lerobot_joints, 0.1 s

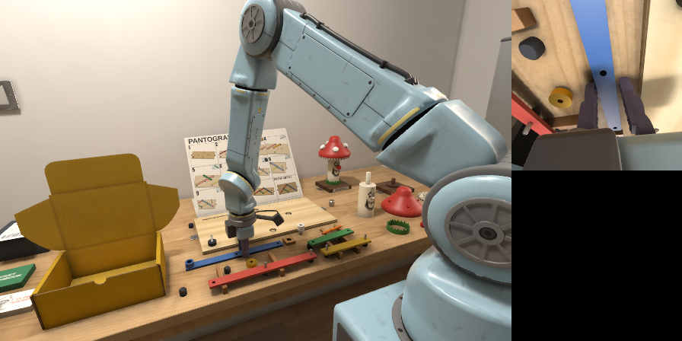R joints 69 49 3 118 -15 15 -60, 235 -405 13, 0 0 -100, 1 -100 0, 26. Torso joints 511. Base. Camera 377 144 403, -30 -91 -29, -94 33 -5
{"j1.pos": 69.0, "j2.pos": 48.6, "j3.pos": 3.2, "j4.pos": 118.3, "j5.pos": -15.2, "j6.pos": 15.5, "j7.pos": -60.2, "grip.pos": 35, "t1.pos": 510.7, "forward.pos": 0.0, "left.pos": 0.0, "turn_left.pos": 0.0}

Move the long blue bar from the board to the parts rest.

{"j1.pos": 69.0, "j2.pos": 48.6, "j3.pos": 3.1, "j4.pos": 118.3, "j5.pos": -15.2, "j6.pos": 15.5, "j7.pos": -60.2, "grip.pos": 50, "t1.pos": 510.7, "forward.pos": 0.0, "left.pos": 0.0, "turn_left.pos": 0.0}
